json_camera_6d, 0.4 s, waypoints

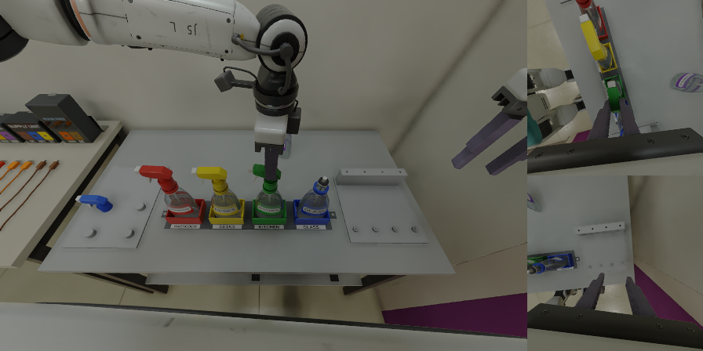R 423 -23 381, 0 62 79, 97 21 -16, 50. L 18 -13 448, 0 62 79, 15 -78 61, 21. Base. Head 3 52. Camera 1324, 0 -62 -79
{"right": {"position": [0.423, -0.023, 0.381], "rotation": [0.261, -0.760, 0.596, 0.965, 0.206, -0.160], "gripper": 0.050}, "left": {"position": [0.018, -0.013, 0.448], "rotation": [-0.988, -0.120, 0.094, 0.152, -0.778, 0.609], "gripper": 0.021}, "base": [0.000, 0.000, 0.000], "head": [0.059, 0.907]}

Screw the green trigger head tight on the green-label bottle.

{"right": {"position": [0.423, -0.023, 0.381], "rotation": [0.259, -0.763, 0.593, 0.966, 0.205, -0.158], "gripper": 0.050}, "left": {"position": [0.017, -0.012, 0.448], "rotation": [-1.000, 0.011, -0.006, -0.013, -0.787, 0.616], "gripper": 0.050}, "base": [-0.001, 0.000, 0.000], "head": [0.043, 0.900]}
